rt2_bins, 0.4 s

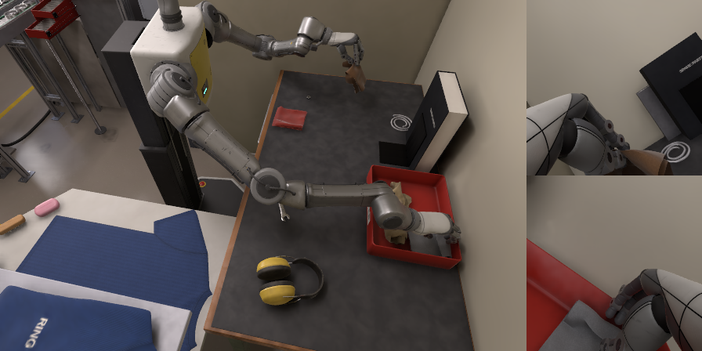R 913 -460 973, 47 3 -88, 88 -5 46, 27, tips 15 29 134, 25 72 136, 7 72 136, -11 74 131. L 701 214 1140, 56 -11 -82, -82 8 -57, 0, tips 17 -41 135, 29 -52 135, 7 -55 136, -11 -51 132. Base. Camera 420 -940 1820, -6 62 -78, 100 8 -1

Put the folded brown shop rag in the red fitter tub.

0 129 128 136 128 128 128 188 128 128 128 128 128 128 128 128 128 128 128 128 128 128 128 128 128 128 255 128 128 128 128 128 128 128 128 128 128 128 128 128 128 128
